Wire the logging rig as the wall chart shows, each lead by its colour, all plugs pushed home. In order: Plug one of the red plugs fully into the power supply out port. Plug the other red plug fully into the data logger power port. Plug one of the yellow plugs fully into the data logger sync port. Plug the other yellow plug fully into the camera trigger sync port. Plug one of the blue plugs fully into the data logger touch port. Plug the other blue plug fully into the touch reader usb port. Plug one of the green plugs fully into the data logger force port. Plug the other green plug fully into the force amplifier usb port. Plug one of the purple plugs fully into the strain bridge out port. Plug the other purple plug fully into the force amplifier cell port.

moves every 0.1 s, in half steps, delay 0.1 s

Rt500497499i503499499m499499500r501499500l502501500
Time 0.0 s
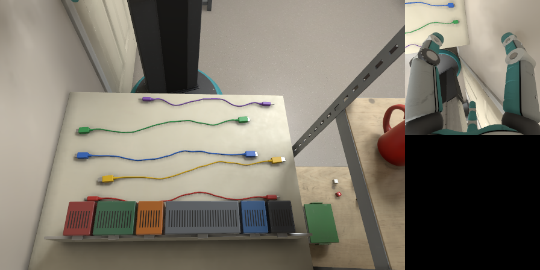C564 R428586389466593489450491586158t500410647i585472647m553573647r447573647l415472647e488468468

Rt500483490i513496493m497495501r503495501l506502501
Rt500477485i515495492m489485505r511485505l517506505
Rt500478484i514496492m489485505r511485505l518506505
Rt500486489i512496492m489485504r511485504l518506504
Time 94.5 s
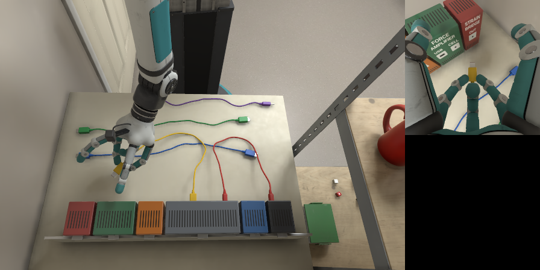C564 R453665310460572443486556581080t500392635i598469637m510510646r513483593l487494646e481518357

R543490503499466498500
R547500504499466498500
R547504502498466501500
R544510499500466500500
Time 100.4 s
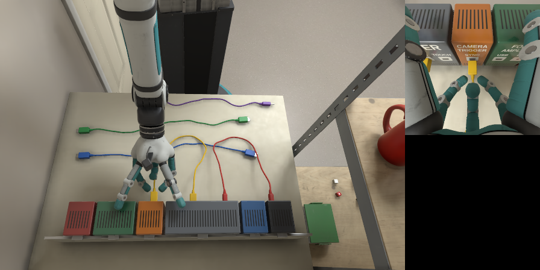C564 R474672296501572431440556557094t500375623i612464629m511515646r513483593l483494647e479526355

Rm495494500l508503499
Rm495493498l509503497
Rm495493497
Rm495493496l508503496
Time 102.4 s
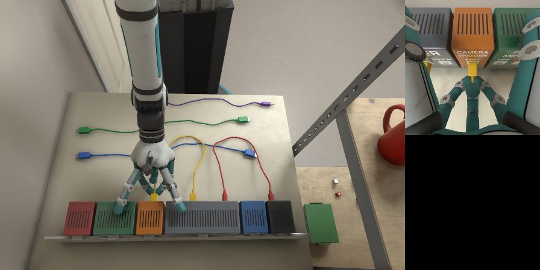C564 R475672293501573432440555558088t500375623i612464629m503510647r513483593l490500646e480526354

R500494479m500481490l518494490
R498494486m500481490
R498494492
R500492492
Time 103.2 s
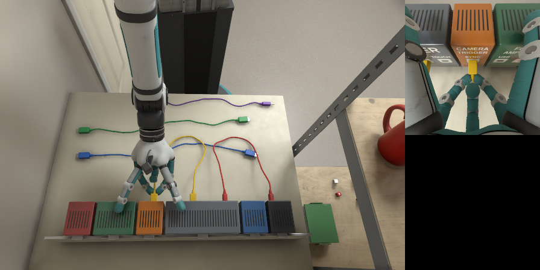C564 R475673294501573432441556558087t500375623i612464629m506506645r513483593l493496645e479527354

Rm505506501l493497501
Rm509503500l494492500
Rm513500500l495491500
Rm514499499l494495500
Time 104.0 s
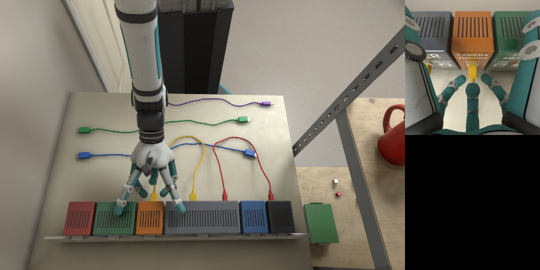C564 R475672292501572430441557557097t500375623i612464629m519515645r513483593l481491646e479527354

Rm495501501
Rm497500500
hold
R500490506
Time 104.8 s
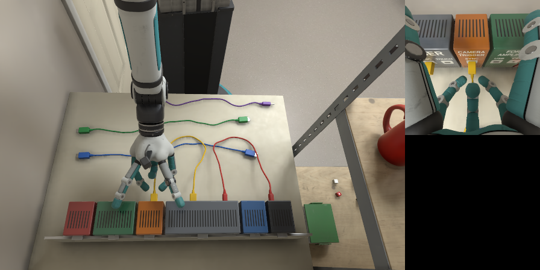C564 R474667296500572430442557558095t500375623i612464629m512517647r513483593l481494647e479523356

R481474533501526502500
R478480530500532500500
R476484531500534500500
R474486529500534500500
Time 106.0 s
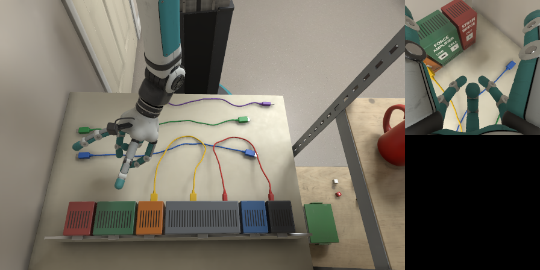C564 R454662312454572448495556583095t500375623i612464629m512517647r513483593l481494647e486515358

R464502518501536502500
R464502520500534500500
R464504518500534500500
R462504518501536502500
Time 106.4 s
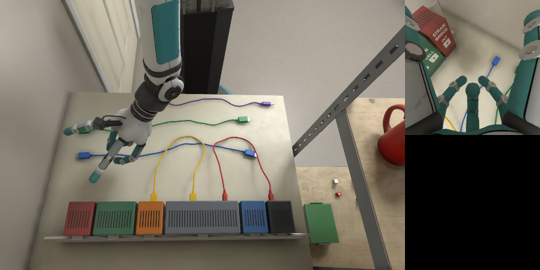C564 R447662316443572460514556581095t500375623i612464629m512517647r513483593l481494647e486517357

R462506518501536502500
R464514518500536500500
R466518517500536500500
R467520515500534500500
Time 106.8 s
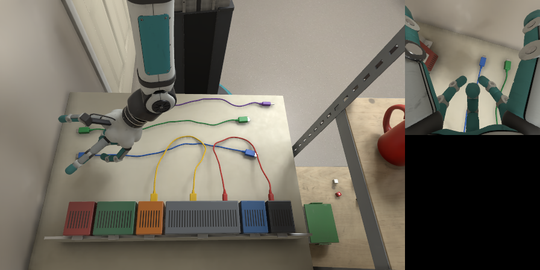C564 R437665320434572479538556573095t500375623i612464629m512517647r513483593l481494647e485520356

R469522514500532500500
R476516512500524500500
R484510509500514500500
R494504506501508502500
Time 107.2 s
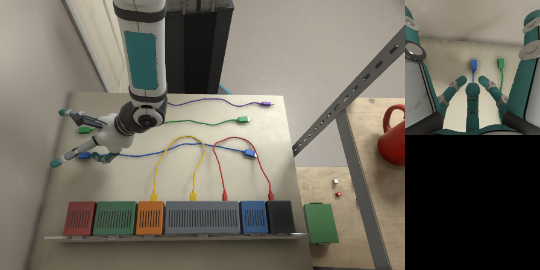C564 R431669323431572493552556564095t500375623i612464629m512517647r513483593l481494647e482526354

hold
R502498499500500500500
R500498500
hold
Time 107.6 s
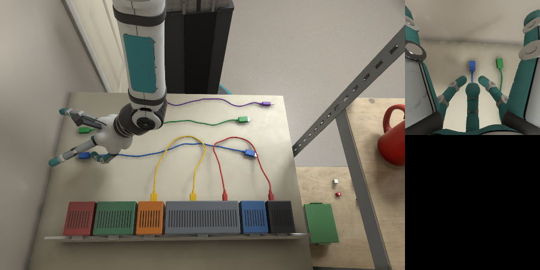C564 R431670323431572495553556563095t500375623i612464629m512517647r513483593l481494647e482527353

hold
hold
R492506500
R481516500500502500500
R469528501
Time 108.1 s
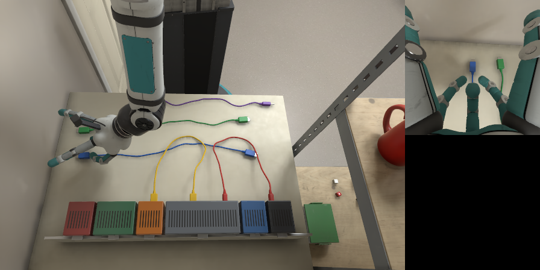C564 R430671323431572495553556563095t500375623i612464629m512517647r513483593l481494647e481527353

R465538501500502500500
R468538499500502500500
R479534500
R490524501
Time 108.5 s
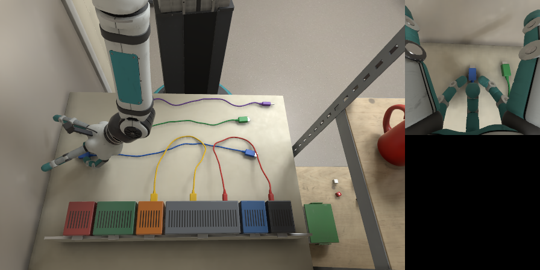C564 R423679323431572496555556562095t500375623i612464629m512517647r513483593l481494647e476535353

R496516501
hold
hold
hold
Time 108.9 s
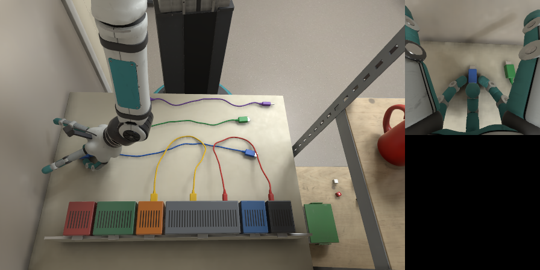C564 R422682323431572496555556562095t500375623i612464629m512517647r513483593l481494647e475539352

hold
hold
R503498501
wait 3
Rm495493499l510503497
Rm493490495l512504495
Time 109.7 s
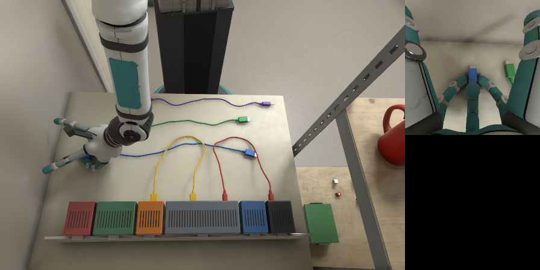C564 R422682323431572496555556562095t500375623i612464629m512516647r513483593l481494647e475539352

Rm492490495l512504495
Rm490488492l513505493
Rm490489492l513506492
Rl512507492
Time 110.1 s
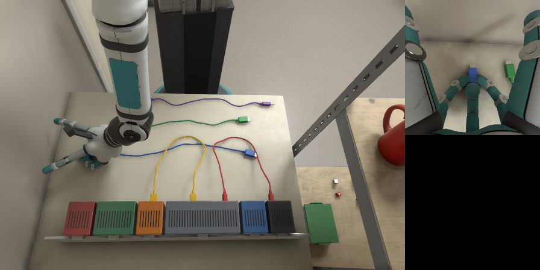C564 R422682323431572496555556562091t500375623i612464629m510511646r513483593l487493645e475539352

Rm490491492
hold
hold
R501490504
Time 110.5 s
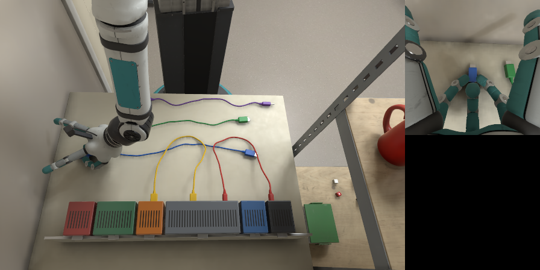C564 R422682323431572496555556562091t500375623i612464629m511511645r513483593l488493645e475539352

R502478506
R504464513
R508454525
R508452546500498500500
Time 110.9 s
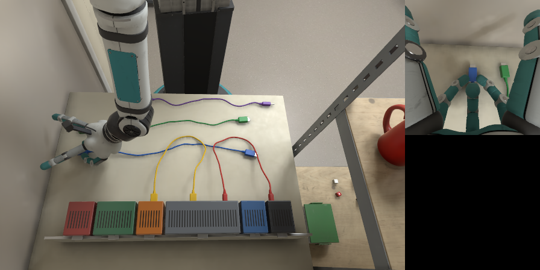C564 R423677324431572496554556562091t500375623i612464629m511511645r513483593l488493645e476535353

R508458565500494500500
R508462579500492500500
R509464587500492500500
R511468589500492500500
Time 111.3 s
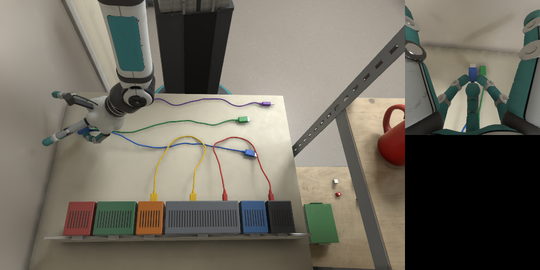C564 R425668339431572493552556565091t500375623i612464629m511511645r513483593l488493645e474524357

R513472588500492500500
R519476586500490500500
R521478588500490500500
R522480583500492500500
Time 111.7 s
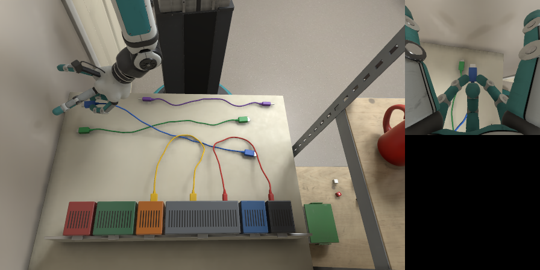C564 R427663355432572488548556568091t500375623i612464629m511511645r513483593l488493645e470516363

R520482578500492500500
R515484560501494502500
R508490539501496502500
R504496520500498500500
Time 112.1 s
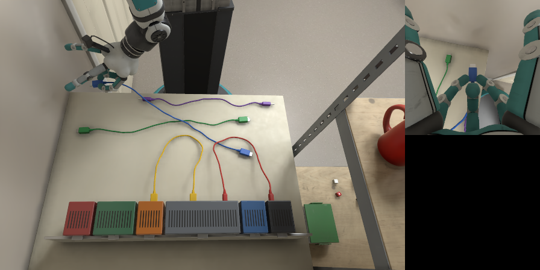C564 R432659371432572484543556571091t500375623i612464629m511511645r513483593l488493645e466513367

hold
hold
hold
hold
R504500499500496500500
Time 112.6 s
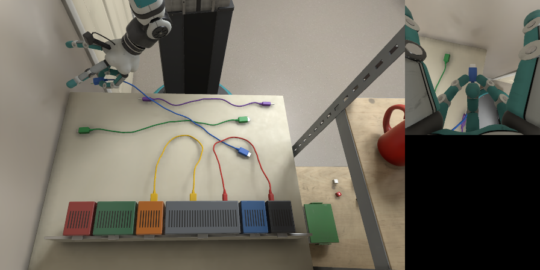C564 R432659373433572483543556571091t500375623i612464629m511511645r513483593l488493645e465513367

R510500493500490500500
R519502486500482500500
R524504478500474500500
R529504472500468500500
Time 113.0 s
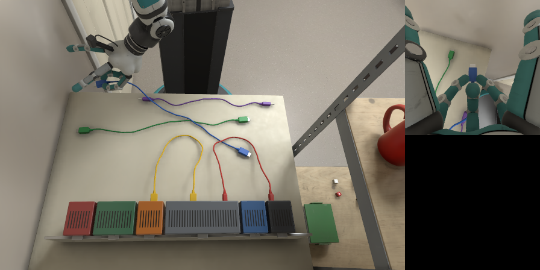C564 R435659370435572477535556575091t500375623i612464629m511511645r513483593l488493645e465514367

R532504467500466500500
R538506461498464501500
R548504451498464501500
R557502440499464498500
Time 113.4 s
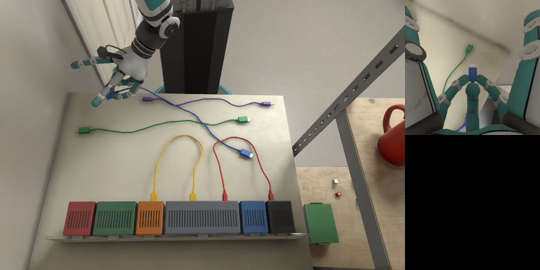C564 R443661361442572461515556581091t500375623i612464629m511511645r513483593l488493645e466517365

R564502430499464498500
R565502427500466500500
R568500428500466500500
R568500428499464498500
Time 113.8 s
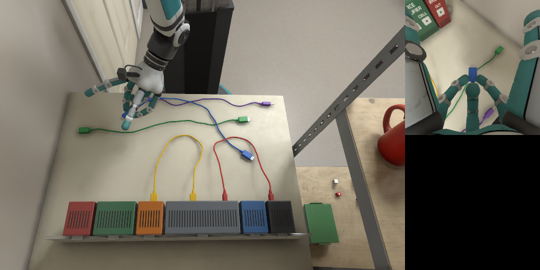C564 R457661346454572448493556583091t500375623i612464629m511511645r513483593l488493645e477517360

R566500429499464498500
R566500429499464498500
R565502427497464499500
R561504428498464501500
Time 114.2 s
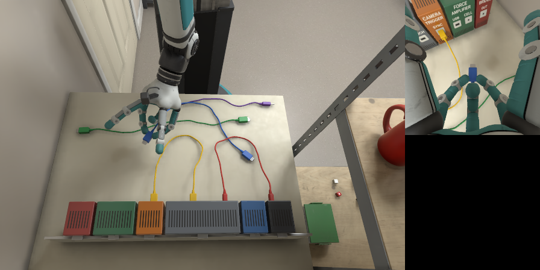C564 R472662329470572438472556578091t500375623i612464629m511511645r513483593l488493645e487515357

R558506431500464500500
R549512434499464498500
R539518437499464498500
R529522440499466498500
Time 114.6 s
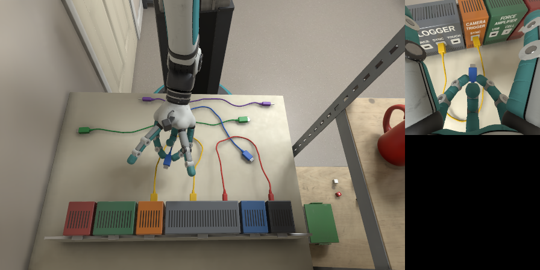C564 R484664314487572432452556568091t500375623i612464629m511511645r513483593l488493645e492517355

R522522443499472498500
R513522450499480498500
R508518460500488500500
R504512472500494500500
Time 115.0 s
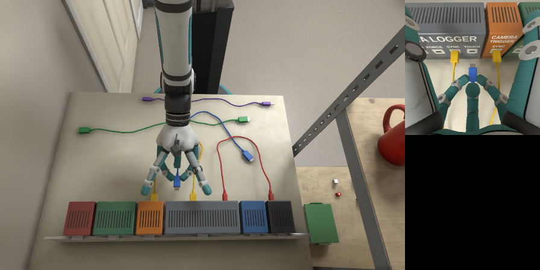C564 R489669301500572430441556558091t500375623i612464629m511511645r513483593l488493645e491522353

R501506483
hold
hold
hold
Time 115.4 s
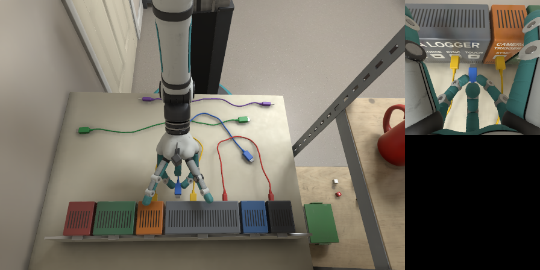C564 R490671298501572431440556557091t500375623i612464629m511511645r513483593l488493645e491524352

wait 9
R498500492
R497500484
R498500482
R500498485
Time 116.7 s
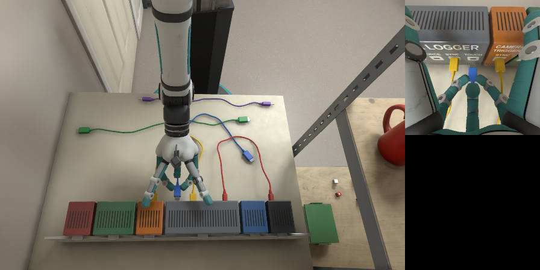C564 R490671297501572430440556557091t500375623i612464629m511511645r513483593l488493645e491525352

R500498487
R500498487
R500498492
R500496492
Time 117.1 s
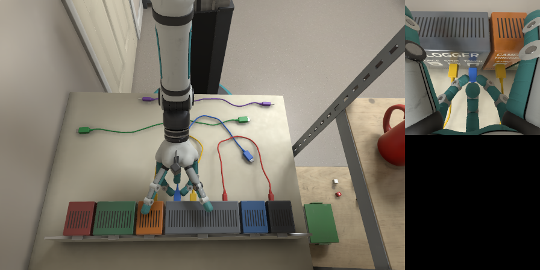C564 R490671293501572431440556557091t500375623i612464629m511511645r513483593l488494645e491525352

R499496490
R499496490
R500492492
R500490492
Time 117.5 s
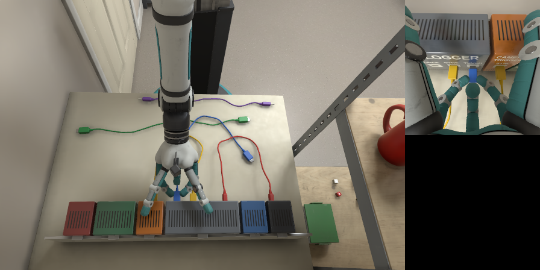C564 R490671292501572431440556557092t500375623i612464629m510512645r513483593l487495645e491525352

R500500492
R500508492
R500500492
R500488492
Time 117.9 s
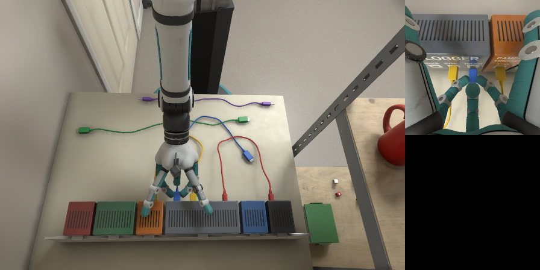C564 R490671292501572431440556557092t500375623i612464629m510513645r513483593l487496645e491525352

R500494492
R500506492
R500504492
R500496492
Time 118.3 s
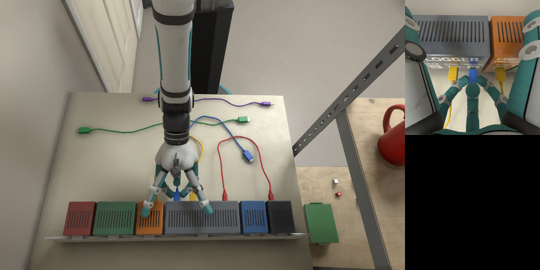C564 R490671292501572431440556557092t500375623i612464629m509513645r513483593l487496645e491525352

R500494492
hold
hold
R500496500
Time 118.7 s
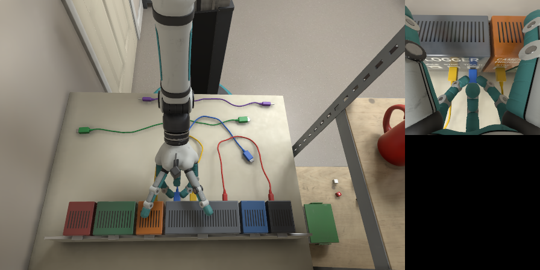C564 R490671291501572431440556557092t500375623i612464629m509513645r513483593l486496645e491525352

R499498504
hold
R499498503
hold
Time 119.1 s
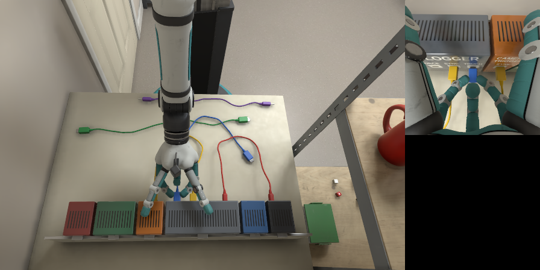C564 R490671292501572431440556557092t500375623i612464629m510512645r513483593l487495645e491525352

hold
Rm502502500l496499499
Rm503504500l493498500
Rm503505499l493498500
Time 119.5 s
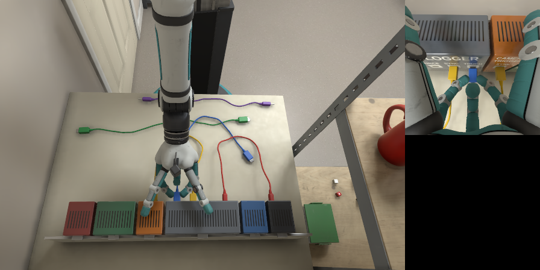C564 R490671292501572431440556557092t500375623i612464629m511512645r513483593l487494645e491525352

Rl493498500
Rm499500501l498500501
Rl501501502
Rm498498501l506503500
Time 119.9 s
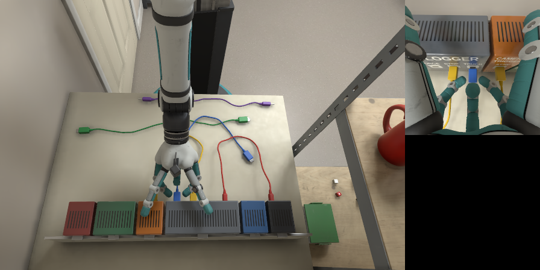C564 R489671292501572430440556557095t500375623i612464629m513516645r513483593l480492644e491525352

Rl507504500
Rl503501500
Rl499500501
Rl497498501
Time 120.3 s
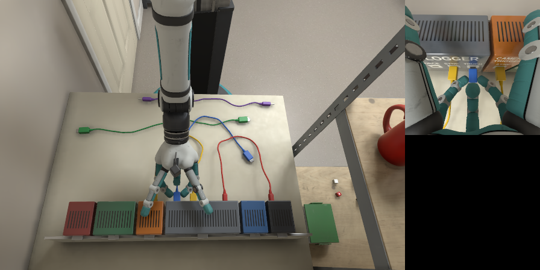C564 R490671292501572430440556557094t500375623i612464629m511515646r513483593l485495645e491525352

Rl498499501
hold
R499502511500502500500
R498504520
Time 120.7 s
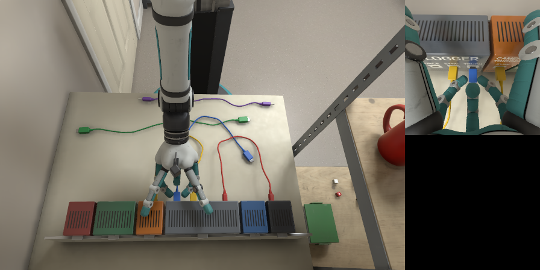C564 R489671292501572430440556557093t500375623i612464629m511515646r513483593l482494647e491525352

R498506521m499500501
R497506518
R499504511
R499500504
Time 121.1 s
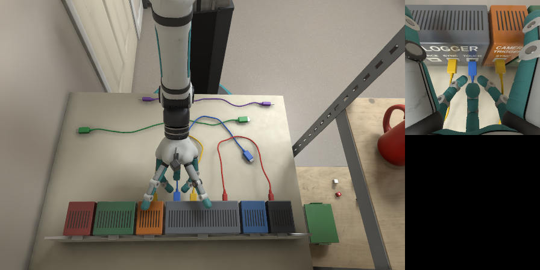C564 R489672296501572431440556557093t500375623i612464629m511515647r513483593l482494647e491526352

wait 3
Rm496494500l507503500
hold
Rm495493499l507503500
Rm494492497l510503497
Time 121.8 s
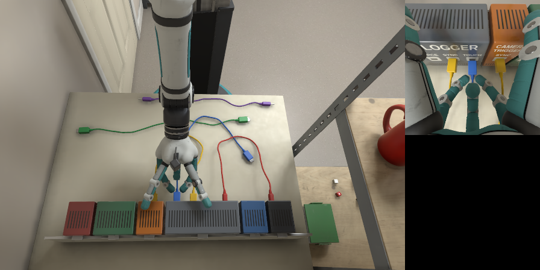C564 R489672296501572431440556557090t500375623i612464629m508510647r513483593l487496647e491526352

hold
Rm495493496l510503495
Rm492490492l514505492
Rm490488490l515506490
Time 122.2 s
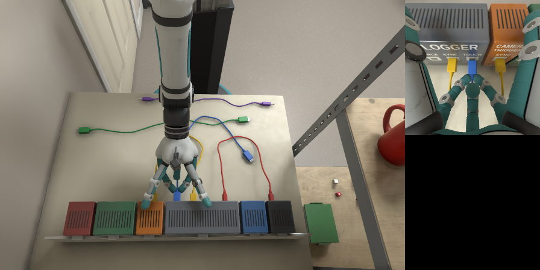C564 R489672296501572431440556557087t500375623i612464629m506507647r513483593l491496647e491526352

Rm489489490
Rm488489490l514507490
Rm487490490l514508490
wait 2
R499498498
R501496496
R501496489
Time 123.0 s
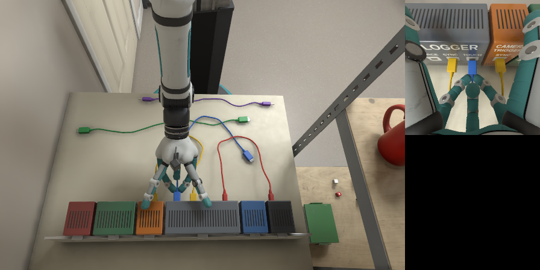C564 R489672296501572431440556557087t500375623i612464629m506507647r513483593l491497647e491526352

R501496483
R500496479
R499494477
R499492475497500499500m500486494l514497493
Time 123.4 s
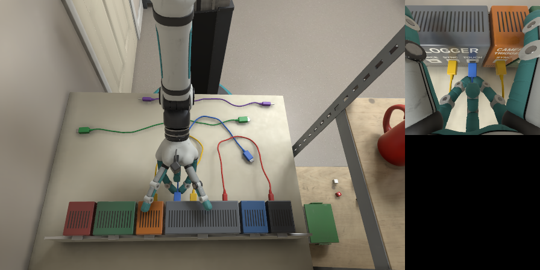C564 R489672294501573431440555558089t500375623i612464629m502512647r513483593l487501648e491526352

R500492475m500480491
R499494475m500480491
R499496475
R499496484
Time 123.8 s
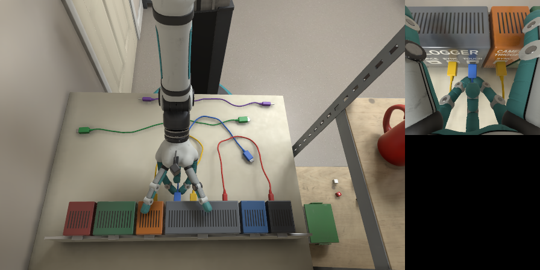C564 R489672294501573432441555559090t500375623i612464629m502513647r513483593l487501648e491526352

R500494492
R500494492
R498494488
hold
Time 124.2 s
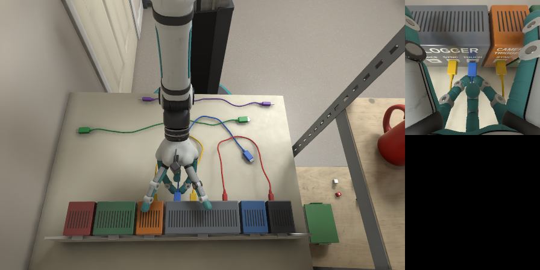C564 R489672295501573432441555558088t500375623i612464629m504509647r513483593l488498647e491526352

hold
Rm503502500l495498500
Rm504506501l493498501
Rm505506501
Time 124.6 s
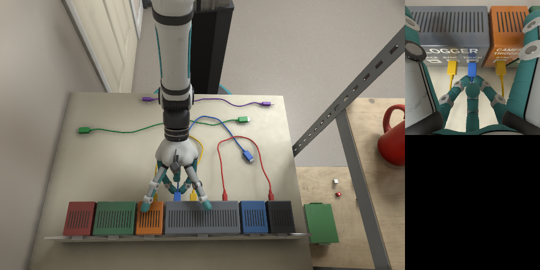C564 R489672295501573432441555558088t500375623i612464629m504510647r513483593l488498647e491526352

Rm509503500l493493501
Rm512501500l497495500
Rm513498500l501500500
Rm512496502l504502500
